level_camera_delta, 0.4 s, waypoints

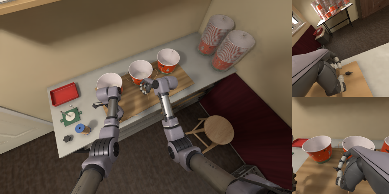R -26 696 365, -51 81 -28, -32 12 94, 0, tips 15 35 109, 22 54 110, 5 45 63, -12 43 56, -28 40 51. L -208 814 218, -14 99 4, -65 -12 75, 9, tips 15 -29 108, 22 -63 109, 5 -43 74, -11 -40 66, -27 -38 59. Base. Camera 859, 0 91 42, 100 0 0

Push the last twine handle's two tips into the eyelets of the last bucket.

R500500500t503510496i499487490m500501499r500500500l500501500 L498518494500514501499t500500499i500502500m500500499r500500500l500500499 B500500500
